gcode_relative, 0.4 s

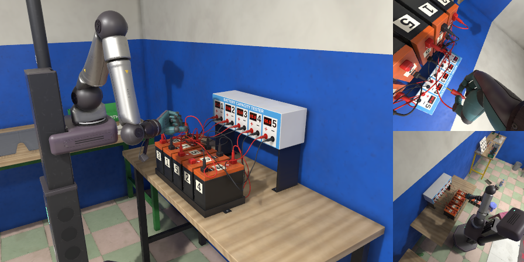R 347 -303 1143, 93 -35 -8, 35 93 4, 0, tips 18 36 105, 19 55 108, 7 45 63, -10 43 56, -22 41 51. Base. Camera -217 -1295 1502, 49 81 -32, 85 -52 -2

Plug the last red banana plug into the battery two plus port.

G91 G1 X6.7 Y-0.9 Z-34.9 A0.0 B0.0 C0.0 S0.2
